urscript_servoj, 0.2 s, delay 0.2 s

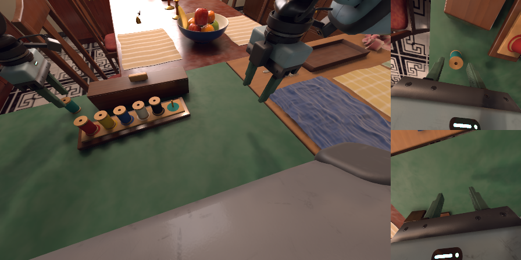R joints 150 57 -94 119 -71 96 -32, 446 -254 907, 0 1 -100, -100 -8 0, 60. L joints 139 35 -102 65 102 -90 -56, 655 298 843, -1 0 -100, -100 -9 1, 54. Torso joints 252. Base. Camera 227 -21 1138, 52 -16 -84, -30 -96 0
servoj([2.6157, 0.9904, -1.6488, 2.0773, -1.2436, 1.6825, -0.5547]) # right
rq_move(116) # right
servoj([2.4289, 0.6152, -1.7857, 1.1379, 1.7738, -1.5790, -0.9790]) # left
rq_move(130) # left
set_torso([0.252])
set_base([0.000, 0.000, 0.0000])

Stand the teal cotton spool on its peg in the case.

servoj([2.3966, 0.6301, -1.8161, 1.1710, 1.7645, -1.5110, -0.9656]) # left
rq_move(137) # left
